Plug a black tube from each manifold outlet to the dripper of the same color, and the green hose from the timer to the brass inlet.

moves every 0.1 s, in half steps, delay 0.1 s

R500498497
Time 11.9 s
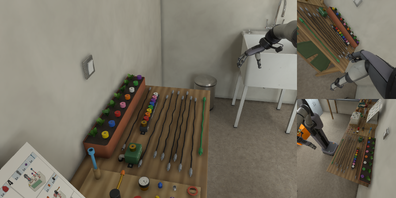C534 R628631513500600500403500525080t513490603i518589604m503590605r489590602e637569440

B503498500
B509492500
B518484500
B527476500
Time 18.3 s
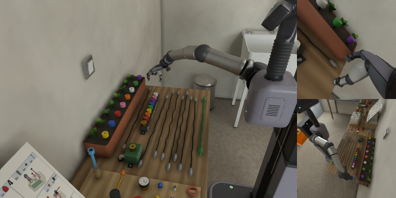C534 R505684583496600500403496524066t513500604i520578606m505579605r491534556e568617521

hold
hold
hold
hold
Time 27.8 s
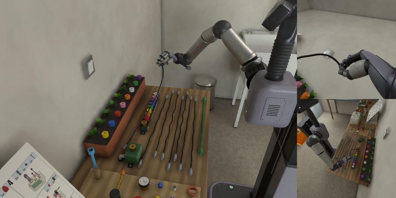C534 R514628536417526451475404491006t513526605i521545605m507545606r491536547e593586529

R513388408471490545500e538478505
R511382402472494543500e544474504
R509376399472498538500e542468496
R508374393474502534500e534464482
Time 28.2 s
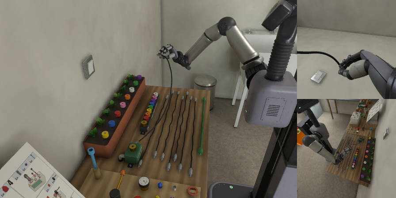C534 R516609521416496445501400506006t513526605i521545605m507545606r491536547e599581529

R507376388475502532500e525464471
R507382379477502528500
R508390374479502527500
R507400365481500523500e498482473
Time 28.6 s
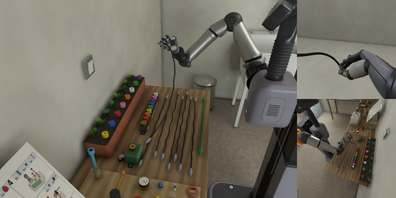C534 R517588503419473449519404520006t512526605i521545605m507545606r491536547e603575523

R509412357485496521500e487488471
R509428348489494516500e477496474
R510442342492492514500e466498462
R510452342495490510500
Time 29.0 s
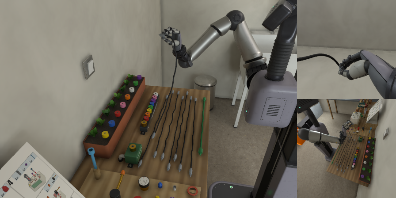C534 R518573479423459450530409529006t512526605i521544605m507545606r491536547e600574518

R510460349498490508500
R509468368499490505500
R508476393500492504500
R496490435497494499500
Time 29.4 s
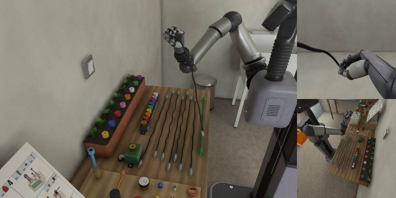C534 R519566455428455447532411532006t512526605i521544605m507545606r491536547e594572508

R477510481498500492500
R451532527493504481500
R425552562491506470500
R409566581489508462500
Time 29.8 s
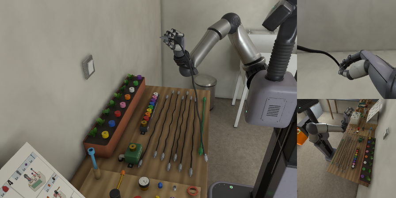C534 R514569452426458448527410534006t512526605i521544605m507545606r491536547e590575508

R401578588487508459500
R402586585483506456500
R407594582479504457500
R414600575473502455500
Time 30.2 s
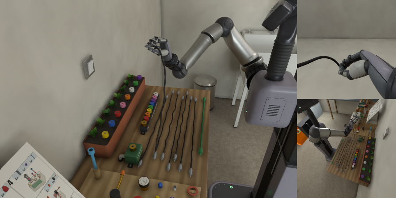C534 R498582467416472454507409541006t512526605i521544605m507545606r491536547e585581513

R421606571470500455500
R440590555474498464500
R464558533482498478500
hold
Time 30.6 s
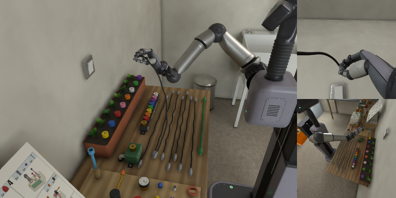C534 R485599479411485457487417555006t512526605i521544605m507545606r491536547e580589517

hold
hold
hold
R498504501498500497500
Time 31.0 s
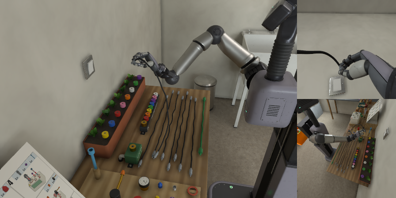C534 R484601480411486457485419557006t512526605i521544605m507545606r491536547e580589518

R482536516487500487500
R461574533476498475500
R448604545464500468500
R444618550457502467500
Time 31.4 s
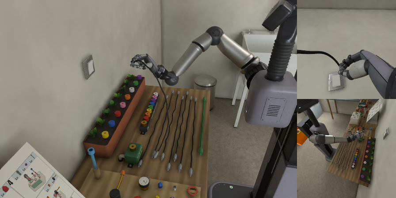C534 R480608483410490457478426563006t512526605i521544605m507545606r491536547e577594519

R446620546454508470500
R452620541450514472500
R460618534448522475500
R465616528447530478500
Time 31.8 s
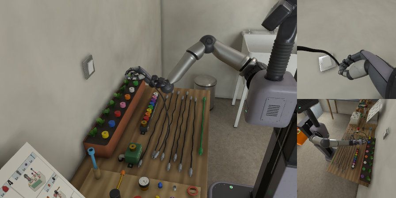C534 R471628491407495464471450582006t512526605i521544605m507545606r491536547e571606519

R470612523450536479500
R473608521454538481500
R476604522459534483500
R478596522466528486500
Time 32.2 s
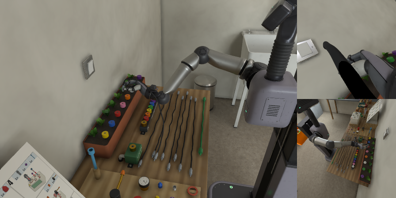C534 R465647497401498483484479596006t512526605i521544605m507545606r491536547e565619514

R483576522476518491500
R488558519485508495500
R495534510492502498500
hold
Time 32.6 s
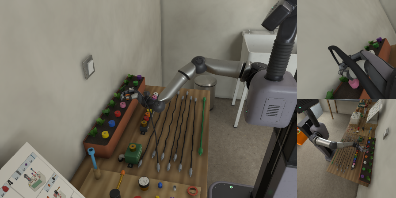C534 R462660501400502493493493600006t512526605i521544605m507545606r491536547e563627511

hold
hold
hold
hold
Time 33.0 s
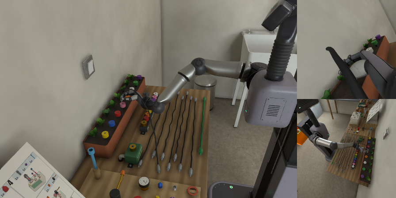C534 R462661501400502493493494600006t512526605i521544605m507545606r491536547e562627511

hold
hold
R502498499504502495500
R500500500505502490500
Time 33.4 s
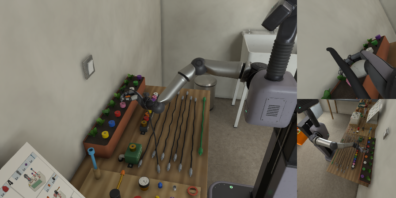C534 R462661501400502493493494600006t512526605i521544605m507545606r491536547e563627511

R500500500507502484500
R503502501507502484500
R503504501506502487500
R503508501
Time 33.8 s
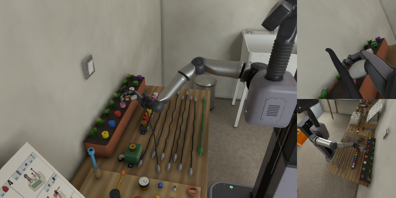C534 R462662501401510495494491599006t512526605i521544605m507545606r491536547e563625511

R502510499501500497500
R501510497
R501510497
R501512497
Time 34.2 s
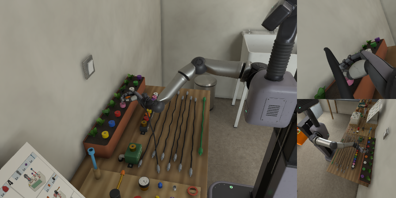C534 R462664502401512495494490599006t512526605i521544605m507545606r491536547e562626511

R502514496
R501516495
hold
hold
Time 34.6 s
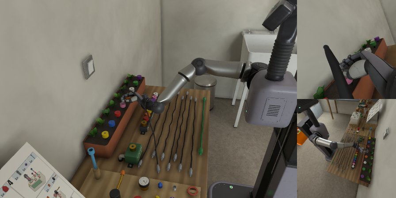C534 R462665502401512495494490599006t513527605i521546605m507546606r491536547e562627510

hold
R498516492
R498522489
R497526488
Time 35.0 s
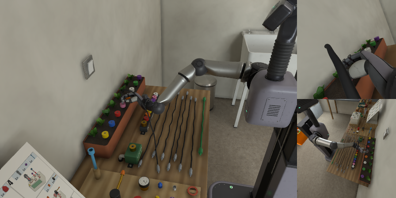C534 R462666501401511495494490599006t514528605i522546605m508546607r491536547e562628510

R498528489
R498532489
R497534488
R496534489
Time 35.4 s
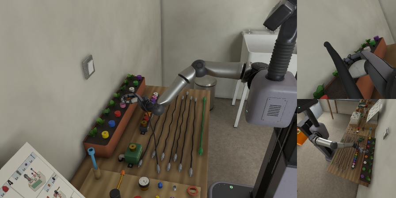C534 R462667501401510496495490599006t515530604i523549606m508549607r491536547e562629508

R497530490
R498522492
R499512494
R498506497
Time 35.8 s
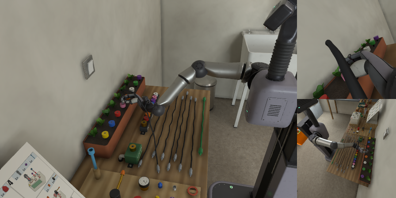C534 R462667501401510496495490599006t516531604i524550606m509549608r491536547e562629509

R498500497
R498498497
R498498497
hold
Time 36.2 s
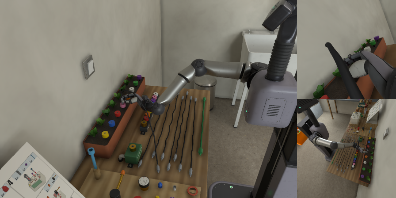C534 R462666501401512495494490599006t514530604i522548606m508548607r491536547e562628509

hold
hold
hold
hold
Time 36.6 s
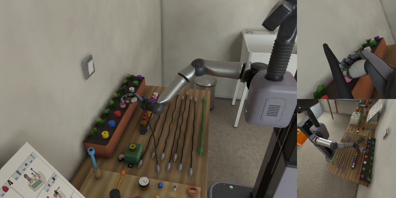C534 R462666501401512495494490599006t514530604i522548606m508548607r491536547e562628510

hold
R501500497i495486495m496483492
R501498497t501518493i496489496m496486493r500500501
R499494498500500496500t500508497i498497498m498495496r500499504
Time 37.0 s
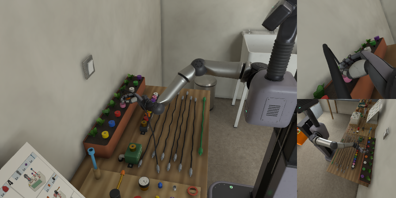C534 R462666501401512495494490599006t513529604i521548606m506548608r491536547e562627510

R496488498499502471500t500497499i500506499m500505497r500498508
R495478496497504441500t500494500i499508499m501508498
R493468497498504419500t500493501i499508500m500508499
R493464497497502410500i499505500r500500502
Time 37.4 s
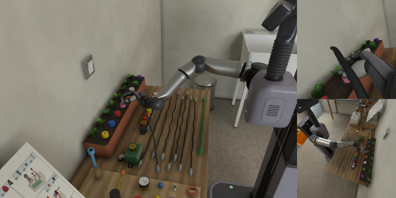C534 R461664501407537497494493600018t513524604i520555605m505555605r491534554e563621510

R492464495495502407500t500498500i500501500m500502500
R490468492493502411500
R495478491494500436500m500499500
R499490491t500501500
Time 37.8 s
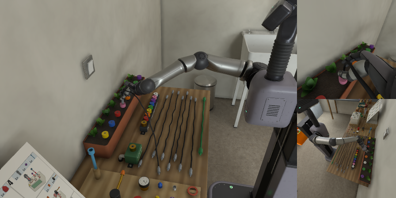C534 R460660501435576497494499600022t513522604i520556605m505557605r491534555e561617502

R504496495499498487500
hold
hold
hold
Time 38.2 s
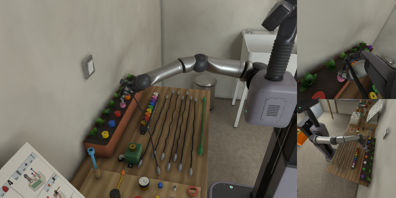C534 R461660501440580496493500600021t513523605i520556605m505556605r491534555e561617501

hold
hold
hold
hold
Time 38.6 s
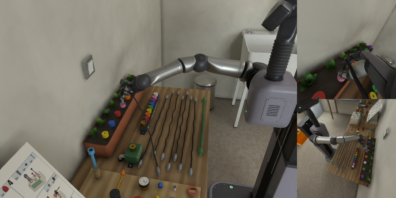C534 R461660501440580496493500600020t513523605i520556605m505556605r491534555e561617501

R503498498t500502500i500498500m500498500
R506500499t500505500i500496500m500496500
Rt500505500i500495500m500495500
R504498500t500505500i500495500m500495500
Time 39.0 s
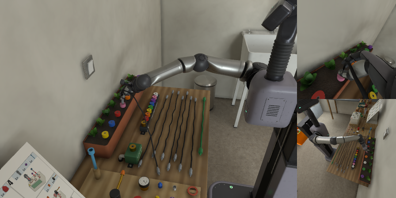C534 R461660501440580496493500600013t513527605i520552605m505552605r491534555e561617501

Rt500505500i500495500m500495500
Rt500505500i500495500m500495500
Rt500505500i500495500m500495500
Rt500505500i500495500m500495500
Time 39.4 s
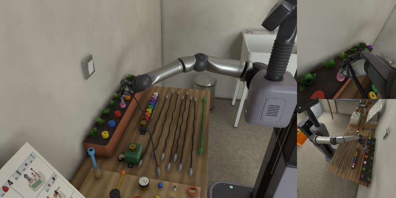C534 R461660501440580496493500600003t513531605i520547605m505547606r491534555e561617501

Rt500506500i500495500m500500499
Rt500507499i500495499m500500499
Ri499494498
Rt500509497i498496499m499494499
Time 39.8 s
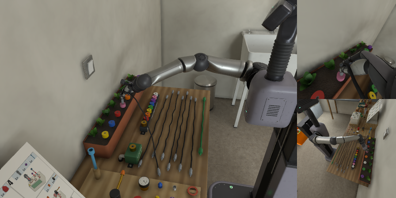C534 R461660500440580496493500600000t513533606i521543606m506548606r491534555e561617501

Rt500511496i498495498m499493498r500500498
Ri498495498
Rr500500498
Rr500500498
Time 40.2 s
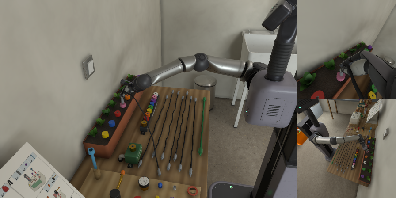C534 R461660501440580496493500600000t513533605i521543606m505546606r491534554e561617501

Rr500500498
R499508498
R499514498
R499522498
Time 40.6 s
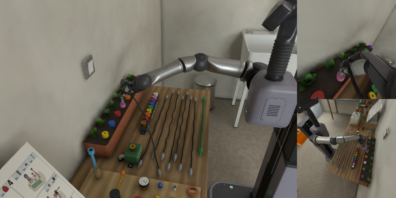C534 R461660501439579496493500600000t513533605i521543606m505546606r491534552e561617501

R498528497499500498500
Rr500501499
hold
R494524494
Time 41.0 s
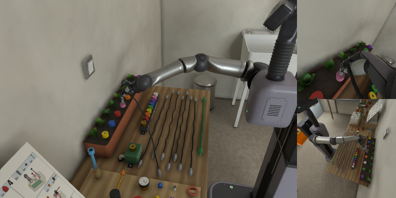C534 R462661501439579497494500600000t514533605i521543605m505546605r491535551e561618501

hold
hold
hold
R490528492
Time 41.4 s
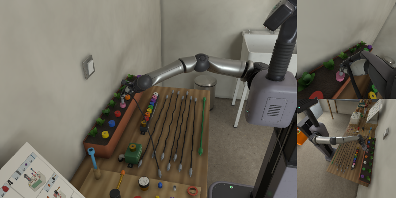C534 R462661501439579497494499600000t514533605i521543605m505546605r491535551e561618501

R489534490
R489538490
R491542489
hold
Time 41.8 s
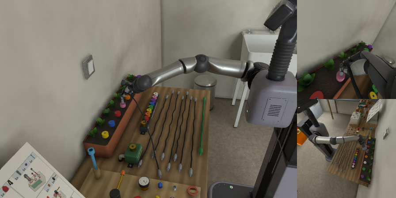C534 R462661501439579497494499600000t515533605i521543605m505546605r491535551e560619500

R489538490
R491522493
R491514493
hold
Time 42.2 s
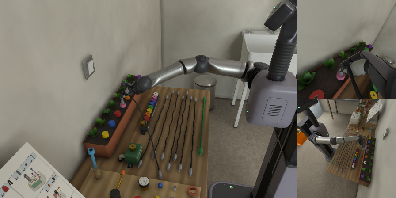C534 R462662501439579497494499600000t515533605i521543605m505547605r491535551e560619500

hold
R492514495
hold
hold
R498506497
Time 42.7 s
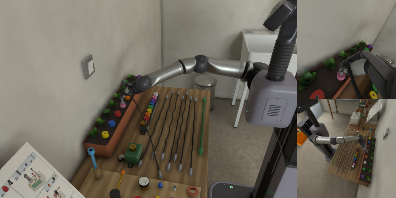C534 R461662501440580496494500600000t514533605i521543605m505546605r491535551e560619500

R501496497t499506498i499500500m500498500r500499501
R502494499t498496499i500507500m501505500r500499503
R503492498t499490499i500512500m500509500r500499504
R509486499t499489499i500513499m500510500
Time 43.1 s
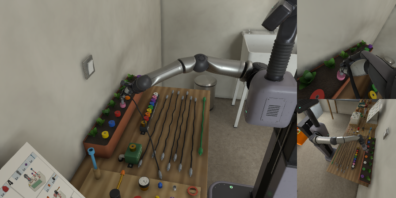C534 R461662500440580496493500600007t513530605i520548605m505550605r492534553e561617501

R519476500r500500502
R539462502i499503500m500502500e518466545
R560450503501498502500t500499500
R584428512501494502500
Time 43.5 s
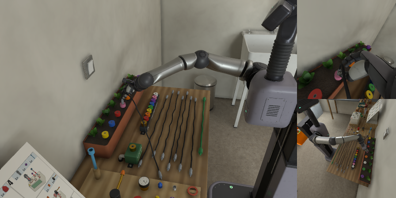C534 R466657501440580496493500600021t513522604i520557605m505556605r491534555e564612508

R600410519503490501500
R601394532504486502500
R594390544505480504500
R583402553507476503500
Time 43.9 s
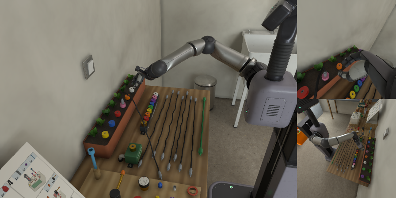C534 R482641505439579493486498599021t513522604i520556605m505556605r491534555e577599523

R572426554507476503500
R555468544505480501500
R536502529503486501500
R520516514502492499500
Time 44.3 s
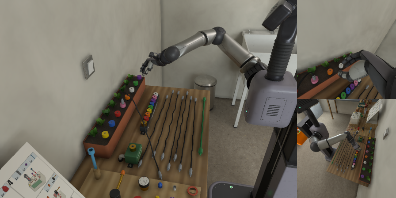C534 R492633513439578488474495596021t513522604i520556605m505556605r491534555e589596535

R509512504
hold
hold
hold
B500505500
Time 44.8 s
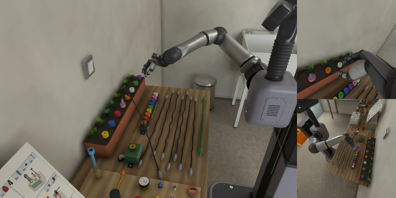C534 R493635514439578487473495596021t513522604i520556605m505556605r491534555e591597536

B501517500
B502532500
B502542499
B502542499
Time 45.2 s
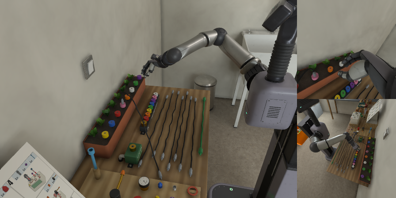C534 R491635506439578487473495596021t513522604i520556605m505556605r491534555e587597525

B501532500
B501515500
hold
hold
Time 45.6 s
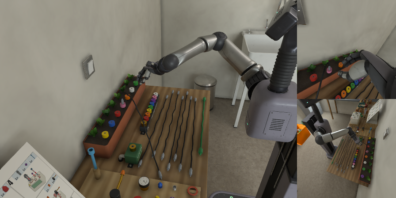C534 R487634494439579488473494596021t513522604i520556605m505556605r491534555e585597517

hold
hold
hold
hold
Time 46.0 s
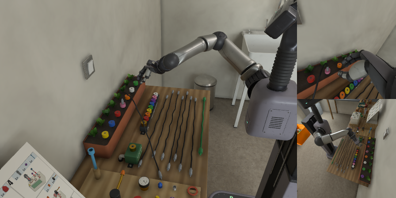C534 R487635495439578487473495596021t513522604i520556605m505556605r491534555e585597517

hold
hold
Re504478488
R501498495e510454473
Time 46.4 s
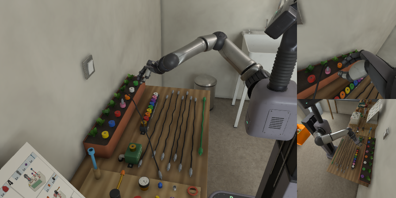C534 R487635496439578487473495596021t513522604i520556605m505556605r491534555e585596517

Re512436458
Re514430450
Re514432442
Re512434434
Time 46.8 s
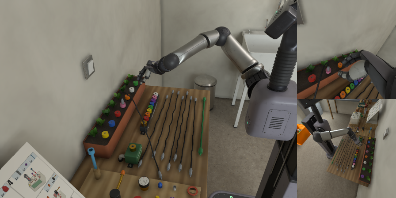C534 R487635495439578487473495596021t513522604i520556605m505556605r491534555e587586510

Re510438428
Re508452437
hold
R500498500
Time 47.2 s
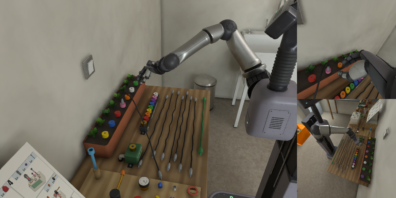C534 R488635495439578487473495596021t513522604i520556605m505556605r491534555e588577499

R500498500
hold
hold
hold
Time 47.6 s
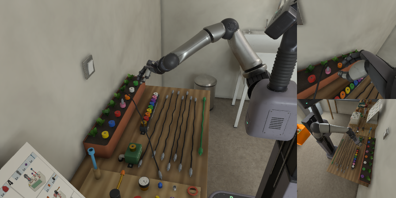C534 R487635495439578487473495596021t513522604i520556605m505556605r491534555e588577499

R525498492
R552500485
R589498477
R612498469
R620498467
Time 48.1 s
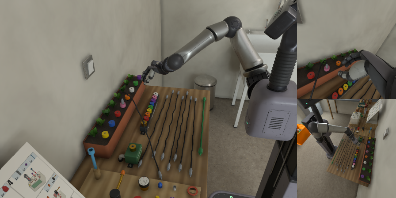C534 R496635493439578487473494596021t513522604i520556605m505556605r491534555e597573500

R614500468e576490533
R592500475e558508546
R570500481e540520551
R540500490e522516533
